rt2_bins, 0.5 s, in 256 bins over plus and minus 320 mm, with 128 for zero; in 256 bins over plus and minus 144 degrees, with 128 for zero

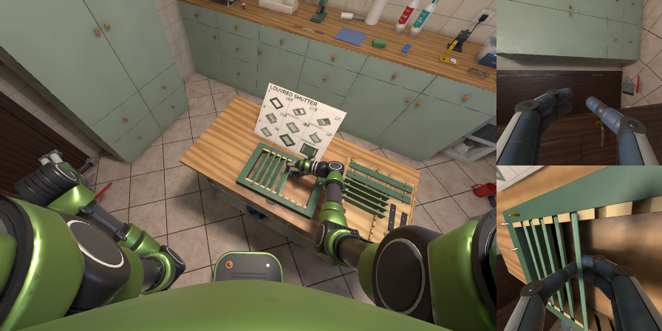R 570 -205 47, 24 48 -84, -39 -75 -54, 0, tips 0 -8 144, 12 9 146, -12 9 146. L 391 589 422, 64 72 -26, -20 -17 -96, 20, tips 0 19 146, 12 -18 147, -12 -18 147. Base. Camera 99 2 931, 49 1 -87, 2 -100 0

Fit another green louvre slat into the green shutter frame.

0 129 130 125 128 128 128 255 128 128 128 128 128 128 128 128 128 128 128 128 128 128 128 215 128 128 128 128 128 128 128 128 128 128 128 128
